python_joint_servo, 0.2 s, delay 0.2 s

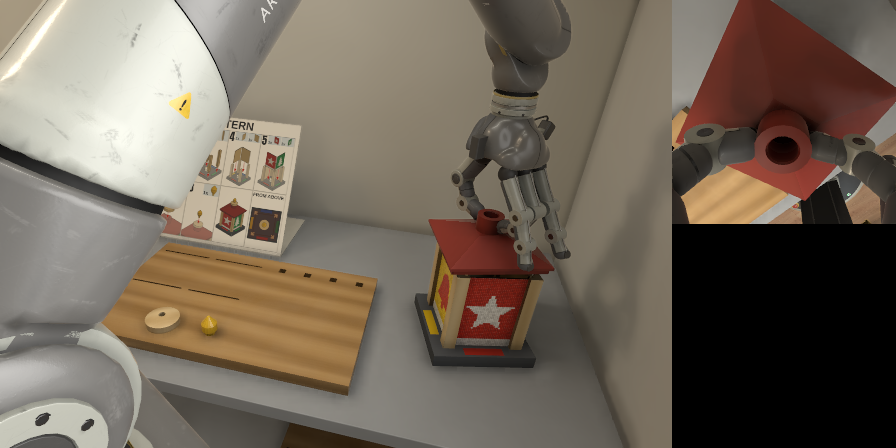R joints -3 36 -4 82 -18 70 89, 697 6 223, 5 -2 -100, -31 -95 0, 32, tips 0 -30 158, 30 106 171, 0 26 160, -30 95 176. Torso joints 753. Camera 61 -220 537, 67 58 -46, 67 -74 5
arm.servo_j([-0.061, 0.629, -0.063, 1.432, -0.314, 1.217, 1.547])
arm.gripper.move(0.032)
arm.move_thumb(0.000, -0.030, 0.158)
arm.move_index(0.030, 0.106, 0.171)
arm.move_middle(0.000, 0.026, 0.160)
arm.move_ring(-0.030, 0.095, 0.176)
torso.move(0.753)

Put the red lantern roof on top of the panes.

arm.servo_j([-0.056, 0.636, -0.066, 1.446, -0.303, 1.189, 1.555])
arm.gripper.move(0.017)
arm.move_thumb(0.000, -0.022, 0.155)
arm.move_index(0.030, 0.108, 0.170)
arm.move_middle(0.000, 0.013, 0.154)
arm.move_ring(-0.030, 0.095, 0.177)
